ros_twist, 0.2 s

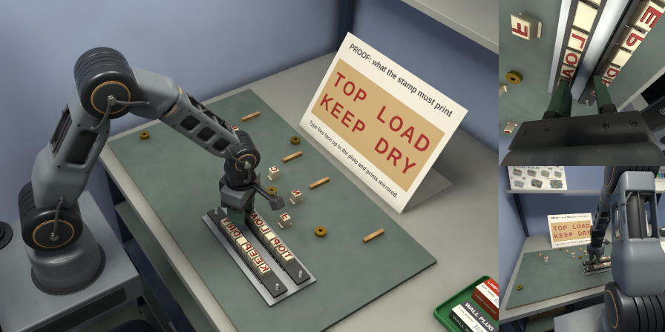R 452 -80 76, 0 1 -100, -86 -51 0, 38. Base. Camera -12 -851 1070, 39 62 -69, 84 -54 0

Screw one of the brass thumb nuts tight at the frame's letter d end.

twist: {linear: {x: 0.116, y: 0.053, z: 0.002}, angular: {x: 0.00, y: 0.01, z: 1.83}}
gripper: {position: 0.038}
cmd_vel: {linear: {x: 0.000, y: 0.000}, angular: {z: 0.00}}
